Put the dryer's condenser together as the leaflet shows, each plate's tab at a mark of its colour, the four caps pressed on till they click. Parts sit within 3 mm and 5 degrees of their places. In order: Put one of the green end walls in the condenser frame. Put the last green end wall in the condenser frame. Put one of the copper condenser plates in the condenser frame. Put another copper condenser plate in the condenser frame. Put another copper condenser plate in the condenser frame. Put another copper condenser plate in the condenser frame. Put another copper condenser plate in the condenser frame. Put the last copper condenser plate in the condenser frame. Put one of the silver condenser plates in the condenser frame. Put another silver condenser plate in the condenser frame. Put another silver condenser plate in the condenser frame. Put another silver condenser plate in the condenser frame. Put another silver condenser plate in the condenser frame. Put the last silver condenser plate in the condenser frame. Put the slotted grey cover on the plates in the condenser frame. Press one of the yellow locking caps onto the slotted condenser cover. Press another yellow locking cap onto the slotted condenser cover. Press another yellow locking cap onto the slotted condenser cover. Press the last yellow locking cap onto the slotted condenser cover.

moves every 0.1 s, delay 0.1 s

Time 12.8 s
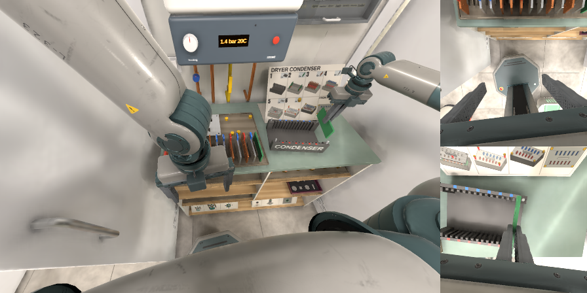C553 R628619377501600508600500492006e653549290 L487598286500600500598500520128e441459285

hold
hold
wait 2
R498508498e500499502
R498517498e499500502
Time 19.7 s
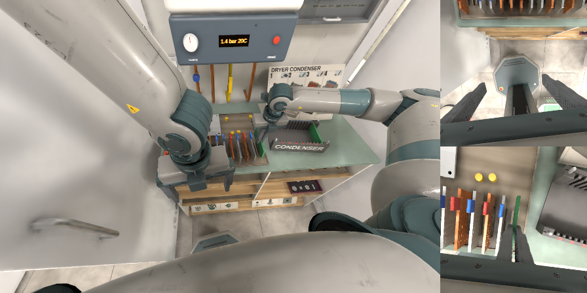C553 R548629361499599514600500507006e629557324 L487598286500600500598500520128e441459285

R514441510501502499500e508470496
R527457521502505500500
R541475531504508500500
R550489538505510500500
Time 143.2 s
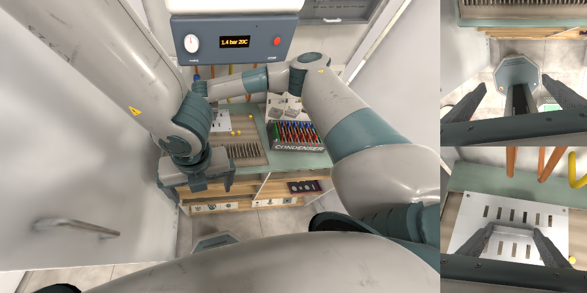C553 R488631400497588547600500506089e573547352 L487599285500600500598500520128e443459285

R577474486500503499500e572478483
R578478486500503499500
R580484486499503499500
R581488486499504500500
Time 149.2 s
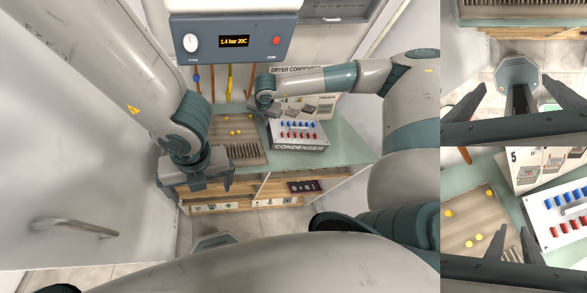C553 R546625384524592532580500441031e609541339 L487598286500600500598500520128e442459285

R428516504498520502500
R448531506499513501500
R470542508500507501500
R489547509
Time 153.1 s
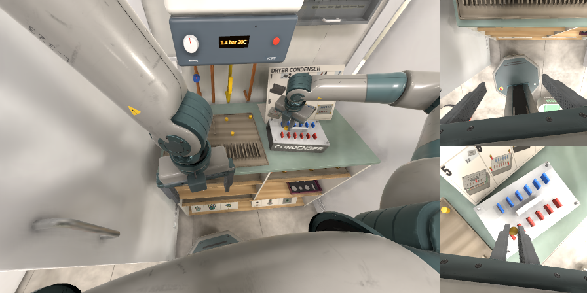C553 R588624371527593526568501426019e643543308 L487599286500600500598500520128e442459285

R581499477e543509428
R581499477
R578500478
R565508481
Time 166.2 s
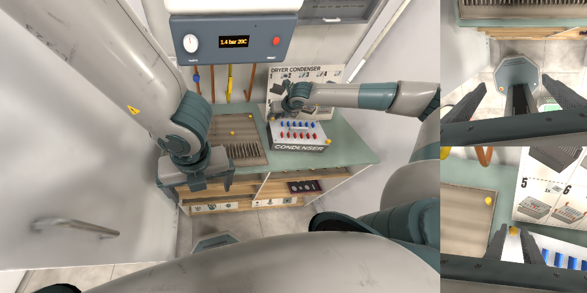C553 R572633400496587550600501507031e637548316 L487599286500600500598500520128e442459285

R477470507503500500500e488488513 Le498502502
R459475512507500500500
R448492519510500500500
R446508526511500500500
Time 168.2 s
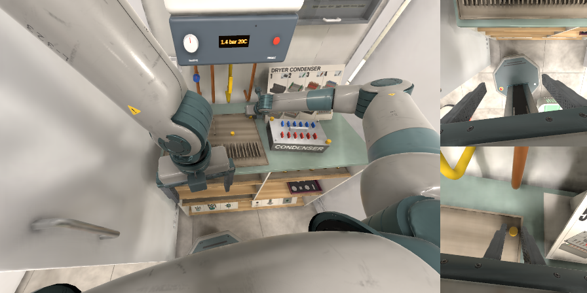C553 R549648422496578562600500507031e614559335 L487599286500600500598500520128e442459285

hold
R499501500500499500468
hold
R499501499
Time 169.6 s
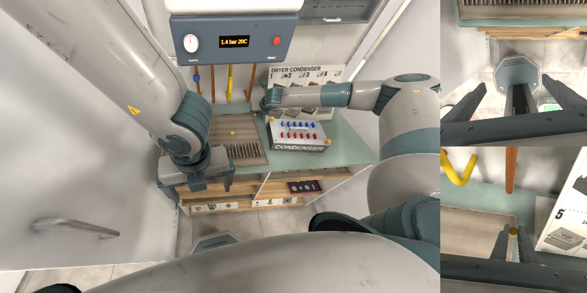C553 R554635417495578562600500507019e623552330 L487599285500600500598500520128e442459285

R570469482
R575481481500501500500
R577490480e544495447
R578495480e540497447
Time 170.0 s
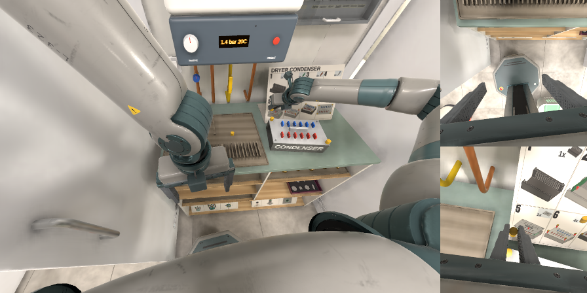C553 R579623410495578562600500507019e642547309 L487599286500600500598500520128e442459285

R579498480
R579498480
R579499479
R578499480
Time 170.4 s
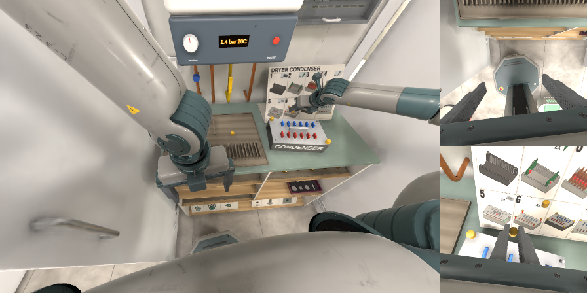C553 R602623404496578562600500507019e651546295 L487598286500600500598500520128e441459285

R575501481
R562508484
R546516488
R526515492
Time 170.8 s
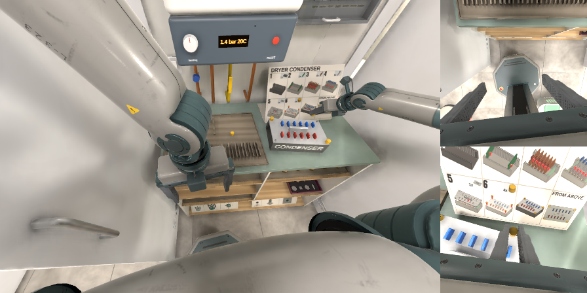C553 R628625398495578562600501507019e658548278 L487598286500600500598500520128e441459285

hold
R504502498
hold
hold
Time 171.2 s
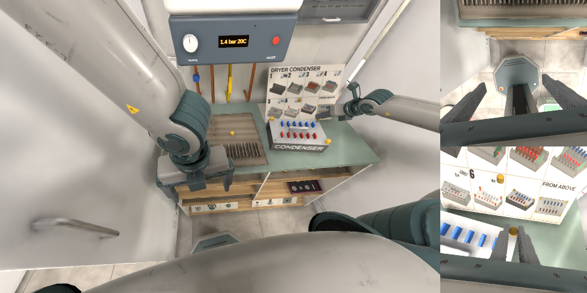C553 R633628396496578562600500507019e658548276 L486598286500600500598500520128e441459285

hold
R499500498
R499502498
R499503498
R499504498
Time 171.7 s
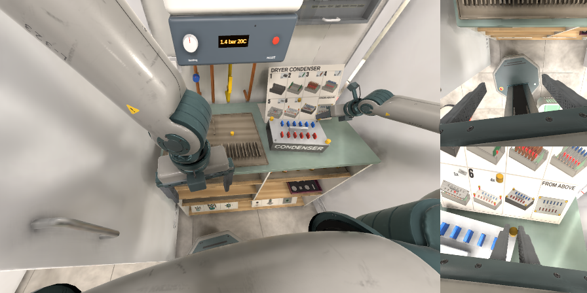C553 R633629396496578562600500507019e658548277 L487598286500600500598500520128e441459285

R500505499
R499505499
R499505499
R499507498
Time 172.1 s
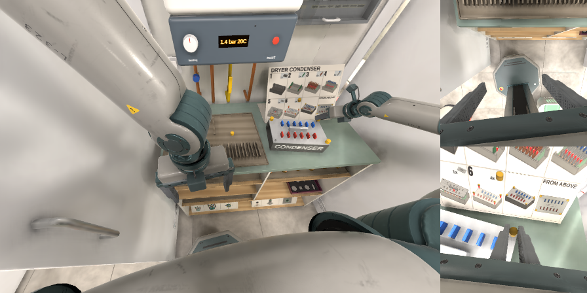C553 R633630396496578562600500507019e658549277 L487598286500600500598500520128e441459285

R499510498
R500511498
R499509500
R499507499
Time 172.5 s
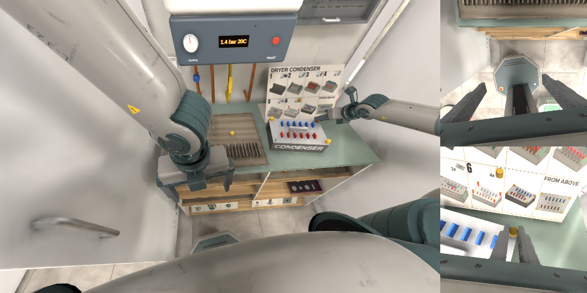C553 R633632396496578562600500507019e658549278 L487599286500600500598500520128e441459286

R499508499
hold
hold
hold
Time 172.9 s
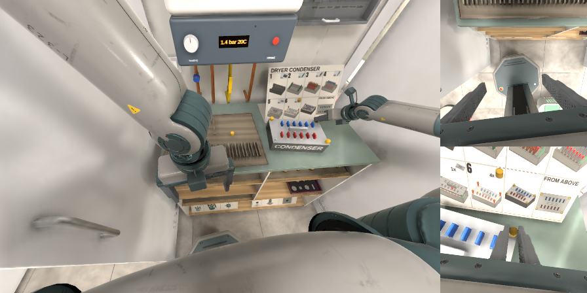C553 R634632397496577563600500506019e658549279 L487599286500600500598500520128e441459286

R499502498
R499498498
R499497498
R499496498
hold
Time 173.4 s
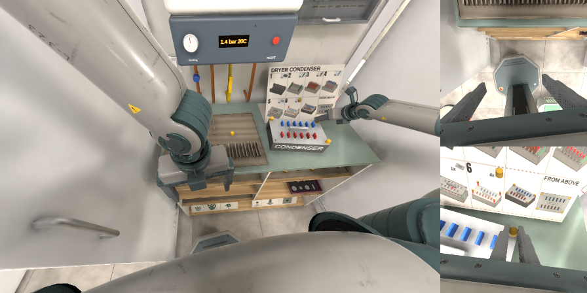C553 R633632396496578562600500506019e658549277 L487599286500600500598500520128e441459286

hold
R499496498500500500514
R499496498500500500513
hold
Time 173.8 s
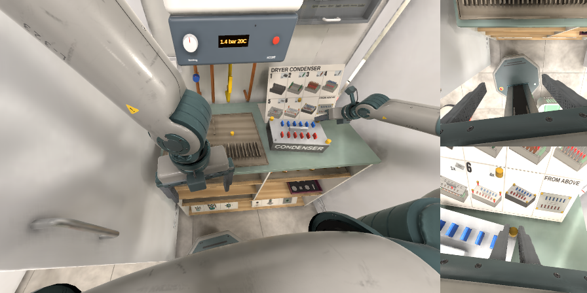C553 R633632396496578562600500507032e658549277 L486598286500600500598500520128e441459285

hold
R498497499
R492485499
R481473498
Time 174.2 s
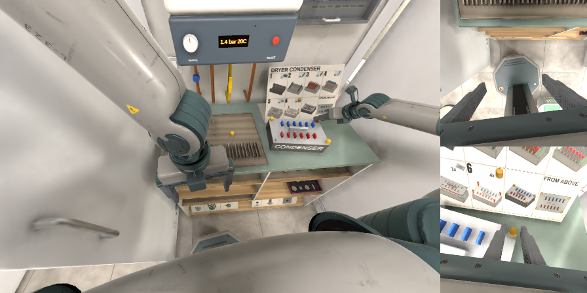C553 R633632396496579562600500506032e658549277 L487598286500600500598500520128e441459285

R461473496497500500500
R441482494495500499500
R426492493493500499500e487495538
R421498492491500499500e481493546 Le500502502
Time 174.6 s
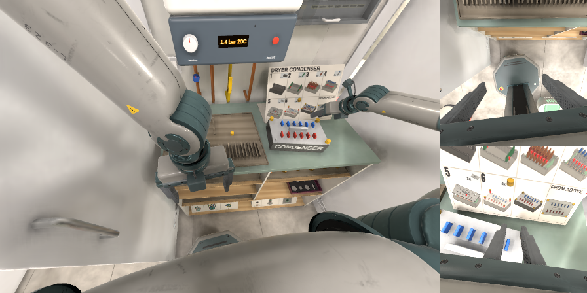C553 R623624395496580560600500506032e657548279 L486598286500600500598500520128e441459286

R419499492491500499500e477491552
R420500491490500499500
R419500490490500499500
R419502490489499499500
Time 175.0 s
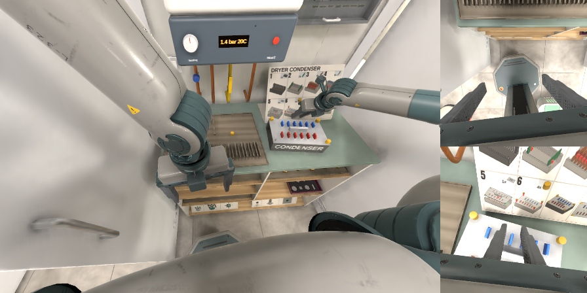C553 R594624393497586550600500506032e649545299 L487599286500600500598500520128e441459285

R419505490489499499500e457492560
R419508490489500499500e450493561
R420512490489500499500e446495559
R420514490489500499500e442499556
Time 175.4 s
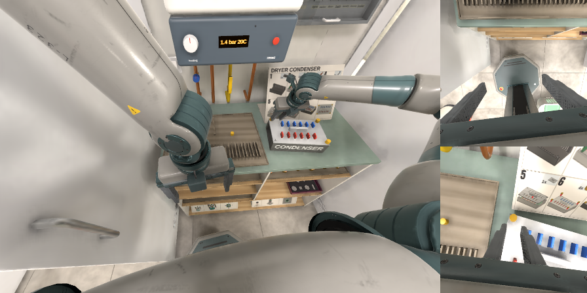C553 R567627391497592539600500506032e634543320 L487598286500600500598500520128e441459285

R421517489490500499500e439502552
R422519489490500499500e435507549
R422520490491500500500e432509544
R424521491492499500500e433511538
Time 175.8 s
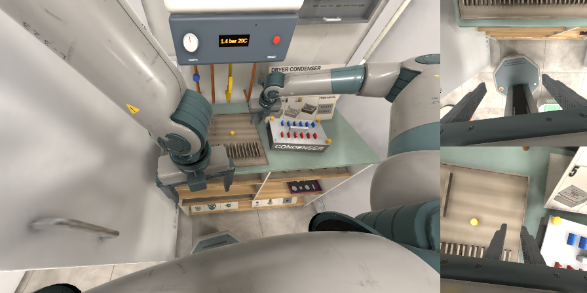C553 R542632388499596528600499506032e613544337 L487598286500600500598500520128e442459285

R435527492494499500500
R449528495
R468522497498500500500
hold
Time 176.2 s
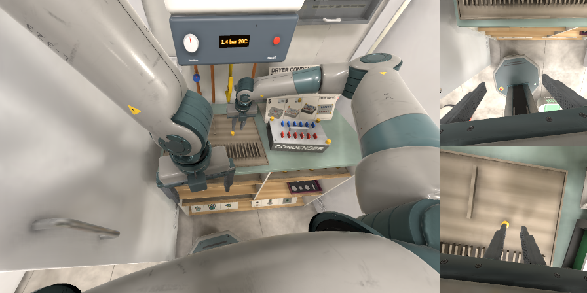C553 R523640387499598522600500507032e599548344 L487598285500600500598500520128e442459285

hold
hold
hold
hold
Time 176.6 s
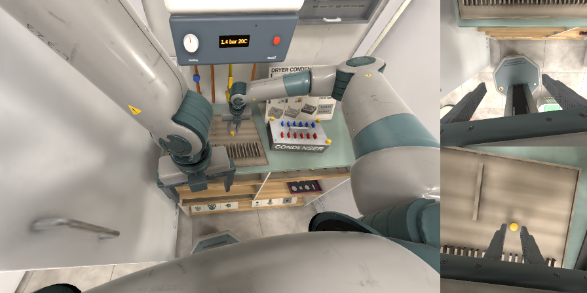C553 R519643387499598521600500507032e595550346 L487598286500600500598500520128e442459285

hold
R500507501
R500514502
R500518502
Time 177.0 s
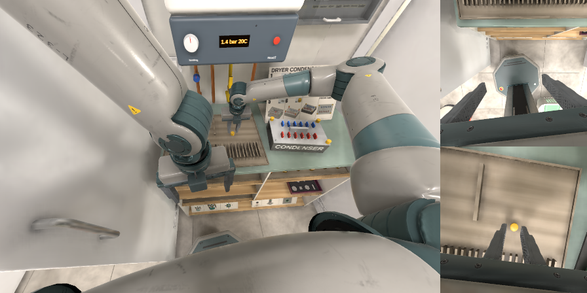C553 R519645387499598521600500507032e595551346 L487598286500600500598500520128e442459285

R500517502
R500511501
hold
hold
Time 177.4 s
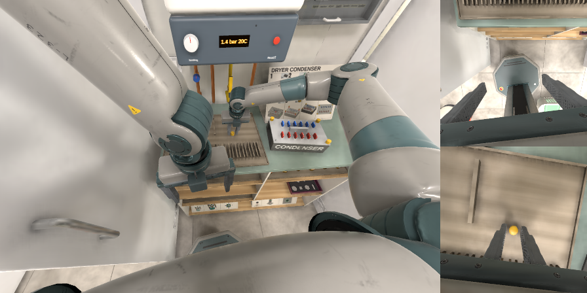C553 R519650388499598521600500507032e594554346 L487598285500600500598500520128e442459285

hold
R499499499501500500468
hold
hold
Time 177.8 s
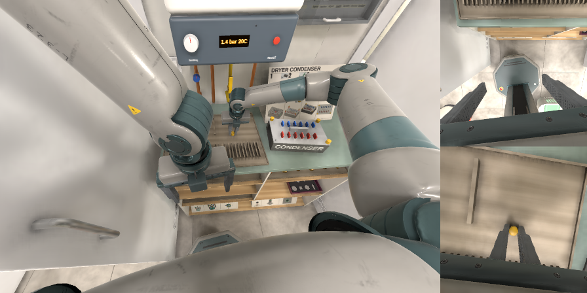C553 R519650388499598521600500507018e594554346 L487598286500600500598500520128e442459285

R499499498500500500500
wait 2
R500485497
R503471494
R517459488
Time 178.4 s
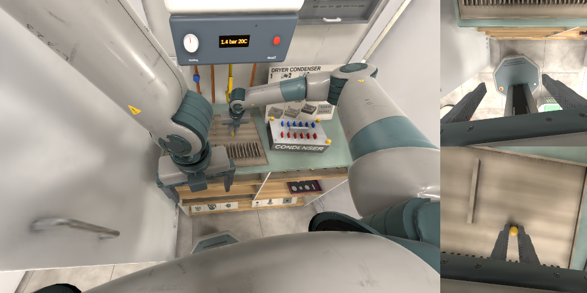C553 R519648388498598521600500507019e595552346 L487598285500600500598500520128e442459285

R534455480
R552456474e555473474
R562457470e562475466
R569463468e567479458
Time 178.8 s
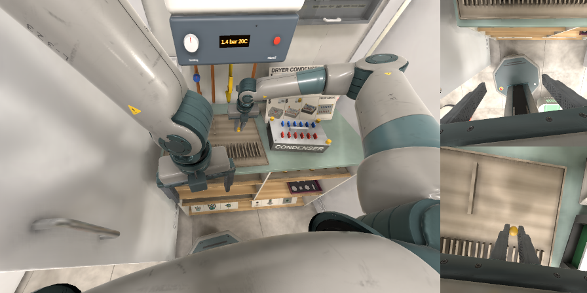C553 R530634382498598522600500507019e611543338 L487599285500600500598500520128e443459285

R573470466
R575479465
R574490466
R563504471
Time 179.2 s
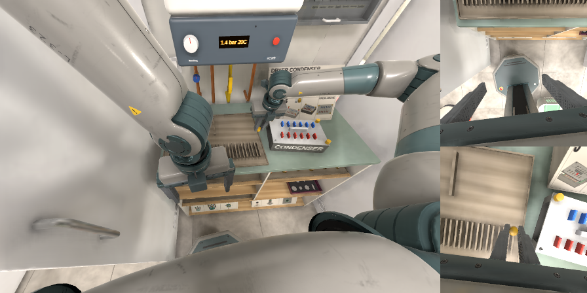C553 R554625371498598522600501507019e633541320 L487599286500600500598500520128e442459285

R548515477
R528515486
hold
hold
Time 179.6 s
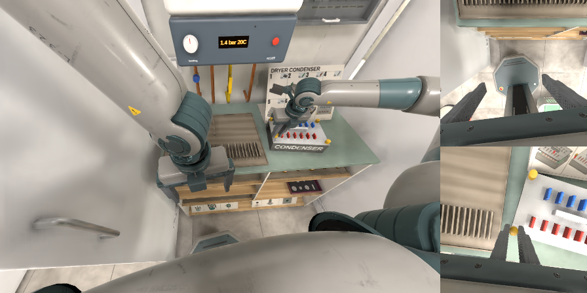C553 R569629364498598521600500507019e642544310 L487599286500600500598500520128e442459285

R500500498
hold
hold
R500500499
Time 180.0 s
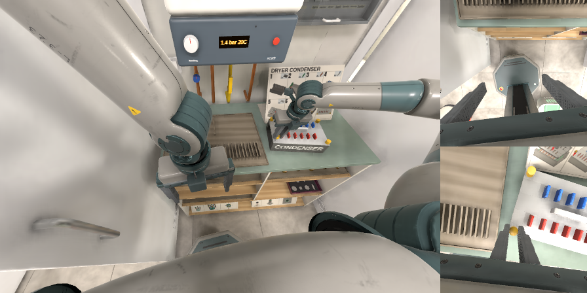C553 R569630364499598521600500507019e643544309 L487599286500600500598500520128e442459285

R499503499
R499505499
R499506498
R499506498
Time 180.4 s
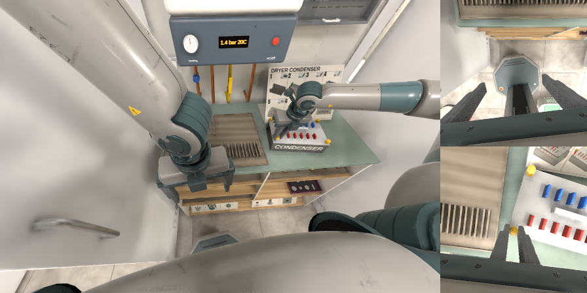C553 R569631364498598521600500507019e642544310 L487599286500600500598500520128e442459285

R500506499
R500506499
R499506499
R499506499
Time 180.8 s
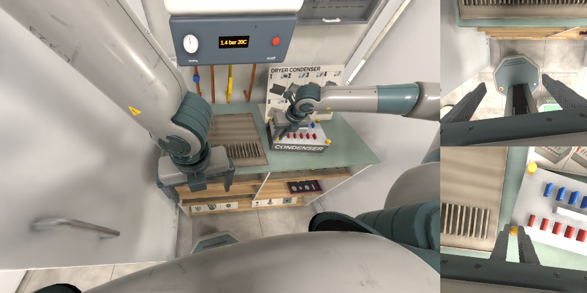C553 R569633364498598521600500507019e642545310 L487599286500600500598500520128e442459285

R499506499
R499506499
R500508498
R500509498
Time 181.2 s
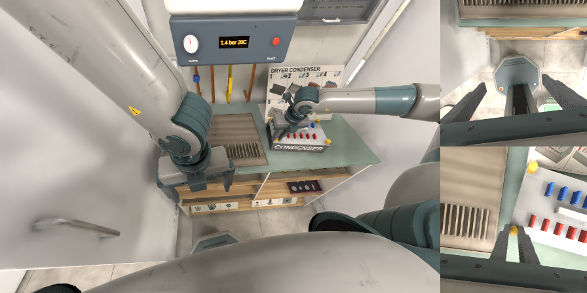C553 R569635364499598522600500507019e642546310 L487599286500600500598500520128e442459286

R500509499
hold
hold
R499500499
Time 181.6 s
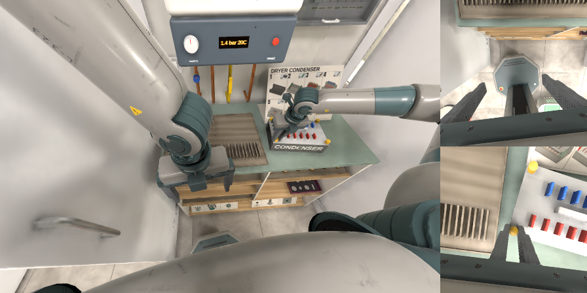C553 R570635365499598522600500507019e642546311 L487599286500600500598500520128e442460286

hold
R499500499500500500500
hold
hold
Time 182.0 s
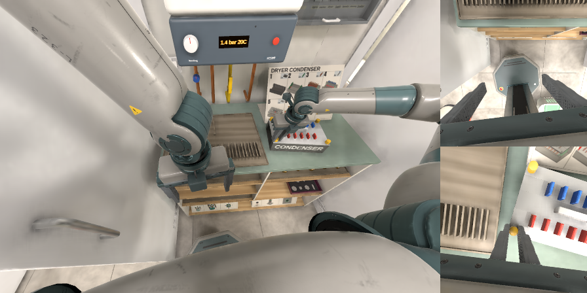C553 R569635364499598522600500507019e642546310 L487599286500600500598500520128e442459285

hold
R499498499
hold
R499497499
hold
